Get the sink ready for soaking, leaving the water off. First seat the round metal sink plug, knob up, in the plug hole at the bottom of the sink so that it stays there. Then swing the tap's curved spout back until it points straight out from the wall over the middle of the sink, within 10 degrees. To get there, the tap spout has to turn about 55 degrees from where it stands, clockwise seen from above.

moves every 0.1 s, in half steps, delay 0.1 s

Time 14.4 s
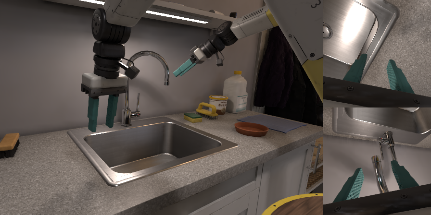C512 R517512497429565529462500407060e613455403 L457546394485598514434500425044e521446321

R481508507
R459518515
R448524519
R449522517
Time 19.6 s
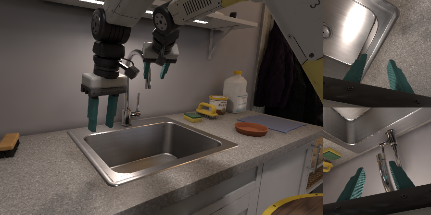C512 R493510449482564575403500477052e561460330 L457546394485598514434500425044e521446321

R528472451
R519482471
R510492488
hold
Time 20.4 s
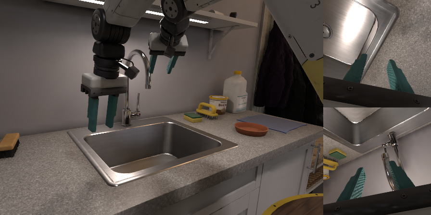C512 R497506442483564575403500478052e566457324 L457546394485598514434500425044e521446322

hold
hold
hold
hold
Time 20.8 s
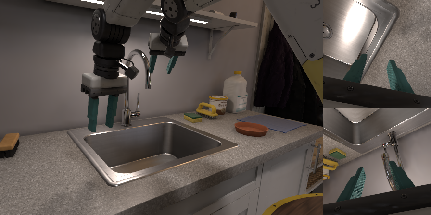C512 R497506442483564575403500478052e566457324 L457546394485598514434500425044e521446321

done
